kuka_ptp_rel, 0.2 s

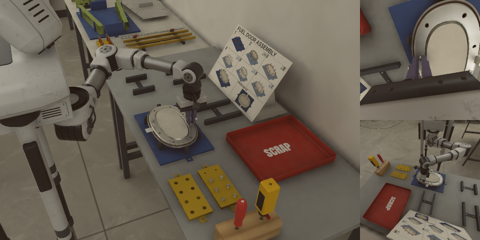R joints -61 99 84 113 80 92 38, 689 29 920, 0 0 -100, -100 2 0, 10. Torso joints 587. Base. Camera 191 -951 1788, 33 71 -62, 91 -41 1

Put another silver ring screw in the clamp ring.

PTP_REL {A1 0.00, A2 -0.29, A3 0.46, A4 0.12, A5 0.44, A6 -0.32, A7 -0.03}
GRIP(6.0)
